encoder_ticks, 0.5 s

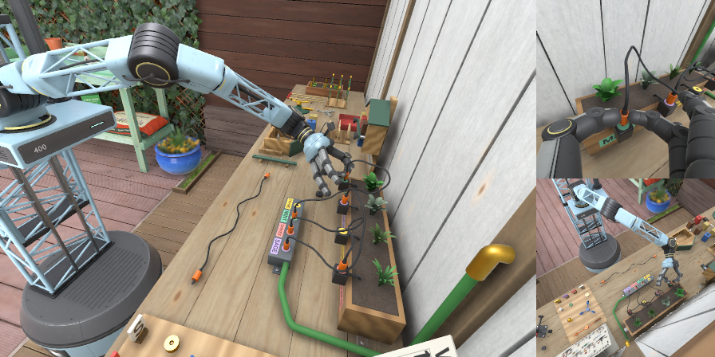R joints -7 72 38 63 58 -66 25, 1067 244 141, 83 -43 -36, -45 -89 2, 8, tips 0 -19 157, 30 94 176, 0 13 160, -30 94 177. Torso joints 543. Camera 1020 -504 586, -23 79 -56, 95 31 5
1972,2864,2482,2768,2704,1296,2333,8,0,-19,157,30,94,176,0,13,160,-30,94,177,543

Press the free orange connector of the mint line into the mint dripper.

1971,2865,2481,2769,2703,1295,2334,0,0,3,141,30,94,176,0,-19,137,-30,95,177,543
